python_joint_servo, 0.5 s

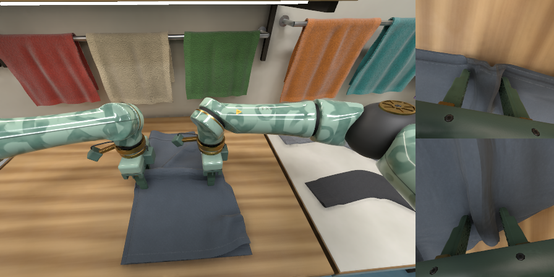R joints 108 12 -98 89 -120 97 -49, 541 -6 17, 1 1 -100, 100 10 1, 45. L joints 106 43 -96 108 117 -101 11, 530 187 16, 0 0 -100, 100 8 0, 45. Torso joints 147. Base. Head 0 42. Camera 243 0 434, 74 0 -67, 0 -100 0
right.servo_j([1.893, 0.210, -1.716, 1.548, -2.094, 1.698, -0.848])
right.gripper.move(0.045)
left.servo_j([1.853, 0.752, -1.667, 1.877, 2.045, -1.756, 0.186])
left.gripper.move(0.045)
torso.move(0.147)
base.move(0.000, 0.000, 0.000)
head.move(0.000, 0.734)

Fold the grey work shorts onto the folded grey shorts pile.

right.servo_j([1.889, 0.204, -1.722, 1.537, -2.092, 1.700, -0.854])
right.gripper.move(0.021)
left.servo_j([1.846, 0.752, -1.668, 1.873, 2.041, -1.753, 0.180])
left.gripper.move(0.028)
